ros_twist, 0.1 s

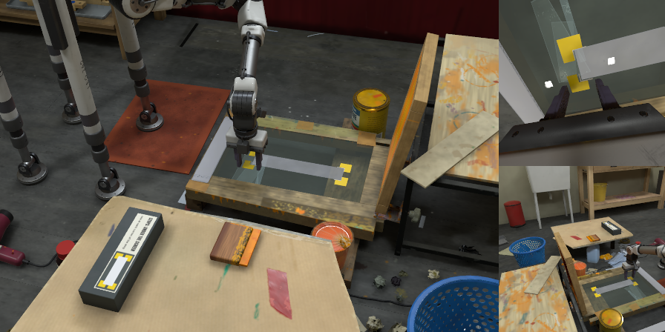R 555 -75 113, 2 0 -100, 100 -6 2, 50. Base. Camera 958 -1358 1359, -22 70 -68, 97 25 -5

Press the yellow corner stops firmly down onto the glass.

twist: {linear: {x: 0.013, y: 0.001, z: 0.003}, angular: {x: 0.00, y: 0.00, z: 0.00}}
gripper: {position: 0.050}
cmd_vel: {linear: {x: 0.000, y: 0.000}, angular: {z: 0.00}}
